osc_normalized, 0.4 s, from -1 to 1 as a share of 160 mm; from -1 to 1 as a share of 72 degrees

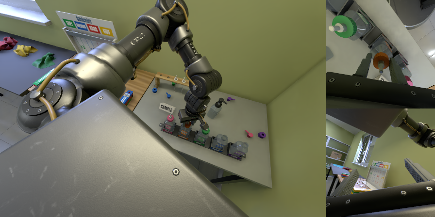R 155 172 263, 14 85 50, 78 -41 47, 110. L 399 148 133, 0 0 -100, -82 58 0, 41. Base. Head 43 56. Camera 102 48 708, 41 38 -83, 68 -73 0

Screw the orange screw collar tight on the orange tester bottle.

[0.000, 0.000, 0.000, 0.000, 0.000, 0.000, -1.00, 0.000, 0.000, 0.002, -0.001, 0.001, 0.671, 0.25, 0.000, 0.000, 0.000, 0.000, 0.000]
